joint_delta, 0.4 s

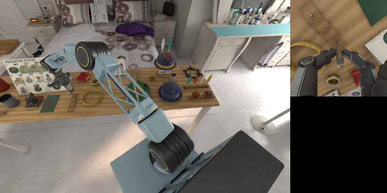R joints -7 64 26 59 -27 59 15, 907 292 98, 6 2 -100, 95 30 6, 13, tips 0 -18 176, 30 124 157, 0 18 178, -30 124 157. Torso joints 566. Base. Camera 2 161 870, 50 -35 -79, -57 -82 0

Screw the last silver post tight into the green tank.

R500497500500501503500487t500521490i500489509m500468484r500488509
